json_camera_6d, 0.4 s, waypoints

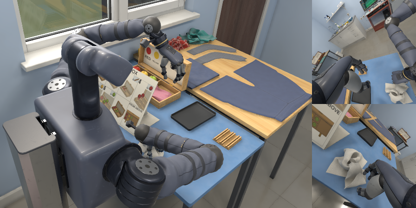R -5 224 1405, -7 80 60, 68 -40 61, 26, tips 15 18 124, 15 76 125, 6 43 75, -10 41 66, -22 39 60. L 60 -107 1245, -7 80 60, -92 -28 28, 28, tips 15 -25 124, 24 -68 126, 7 -68 125, -10 -40 66, -21 -39 60. Base. Camera 1061, 7 -80 -60
{"right": {"position": [-0.005, 0.224, 1.405], "rotation": [-0.728, -0.452, 0.516, 0.682, -0.397, 0.614], "gripper": 0.026, "thumb": [0.015, 0.018, 0.124], "index": [0.015, 0.076, 0.125], "middle": [0.006, 0.043, 0.075], "ring": [-0.010, 0.041, 0.066], "little": [-0.022, 0.039, 0.060]}, "left": {"position": [0.060, -0.107, 1.245], "rotation": [-0.391, 0.534, -0.750, -0.918, -0.284, 0.277], "gripper": 0.028, "thumb": [0.015, -0.025, 0.124], "index": [0.024, -0.068, 0.126], "middle": [0.007, -0.068, 0.125], "ring": [-0.010, -0.040, 0.066], "little": [-0.021, -0.039, 0.060]}, "base": [0.000, 0.000, 0.000]}

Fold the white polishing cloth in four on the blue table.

{"right": {"position": [-0.006, 0.237, 1.416], "rotation": [-0.728, -0.452, 0.515, 0.682, -0.398, 0.614], "gripper": 0.026, "thumb": [0.015, 0.018, 0.125], "index": [0.015, 0.075, 0.125], "middle": [0.006, 0.043, 0.075], "ring": [-0.010, 0.041, 0.066], "little": [-0.021, 0.039, 0.059]}, "left": {"position": [0.060, -0.107, 1.244], "rotation": [-0.391, 0.534, -0.750, -0.918, -0.284, 0.277], "gripper": 0.028, "thumb": [0.015, -0.025, 0.124], "index": [0.023, -0.068, 0.125], "middle": [0.007, -0.068, 0.125], "ring": [-0.010, -0.041, 0.066], "little": [-0.021, -0.039, 0.060]}, "base": [0.000, 0.000, 0.000]}
